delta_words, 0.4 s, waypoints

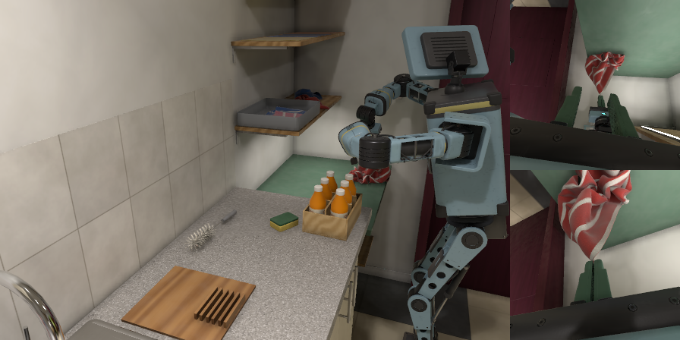R 597 623 2005, 34 81 48, -82 1 57, 1. L 455 571 1657, 38 61 70, -83 -11 55, 40. Base. Camera 1659, -1 36 93, 100 2 0

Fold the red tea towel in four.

R left 16 up 59 near 39 ccw 4 open 1 L right 0 tipaway 0 B500500500
